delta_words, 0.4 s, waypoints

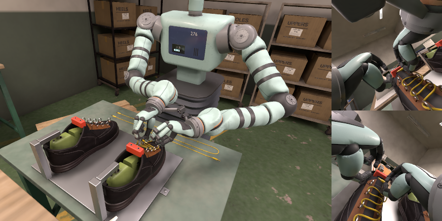R -53 357 425, -15 80 -58, -54 -56 -63, 0, tips 15 32 90, 16 44 91, 6 37 53. L -12 343 405, -75 58 -32, 41 78 47, 5, tips 14 -26 90, 15 -52 92, 6 -36 62. Base. Camera 491, 3 50 86, 100 -6 0

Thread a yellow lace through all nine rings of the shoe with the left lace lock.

R left 1 down 8 tipaway 8 cw 6 tipleft 9t501511494i503489493m500500500 L left 2 down 18 near 6 tipaway 7 cw 7 tipleft 8 open 1t500500500i500500500m500500500 B500500500
